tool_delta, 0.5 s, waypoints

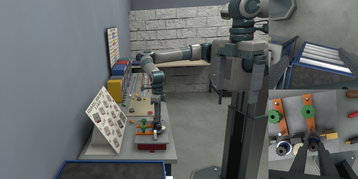R 111 558 1051, 0 100 0, 35 0 94, 24. L 315 235 602, 0 100 0, 31 0 -95, 128. Base. Camera 684, -2 33 94, 100 5 0

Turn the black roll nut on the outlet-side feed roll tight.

R500499500500500504511 L500500500500500500500 B500500500
